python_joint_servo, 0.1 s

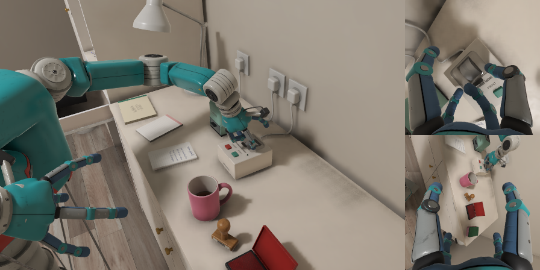R joints 68 47 -35 133 77 -72 99, 377 -29 1050, 28 73 -63, 96 -18 22, 126, tips 0 -73 123, 72 0 123, 0 72 123, -72 0 123. L joints 42 67 -33 97 -124 92 -16, 517 464 837, 25 24 -94, 69 -72 0, 59, tips 0 37 123, 76 0 120, 0 -35 123, 8 0 98. Torso joints 367. Camera 686 -277 1406, -31 75 -58, 94 32 -9
right.servo_j([1.188, 0.819, -0.606, 2.316, 1.349, -1.252, 1.728])
right.gripper.move(0.126)
right.move_thumb(0.000, -0.073, 0.123)
right.move_index(0.072, 0.000, 0.123)
right.move_middle(0.000, 0.072, 0.123)
right.move_ring(-0.072, 0.000, 0.123)
left.servo_j([0.737, 1.161, -0.578, 1.697, -2.164, 1.599, -0.281])
left.gripper.move(0.059)
left.move_thumb(0.000, 0.037, 0.123)
left.move_index(0.076, 0.000, 0.120)
left.move_middle(0.000, -0.035, 0.123)
left.move_ring(0.008, 0.000, 0.098)
torso.move(0.367)

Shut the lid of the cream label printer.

right.servo_j([1.189, 0.820, -0.604, 2.317, 1.350, -1.252, 1.729])
left.servo_j([0.764, 1.194, -0.553, 1.766, -2.124, 1.663, -0.246])
left.gripper.move(0.126)
left.move_thumb(0.000, 0.072, 0.120)
left.move_index(0.064, 0.000, 0.124)
left.move_middle(0.000, -0.074, 0.120)
left.move_ring(-0.061, 0.000, 0.124)
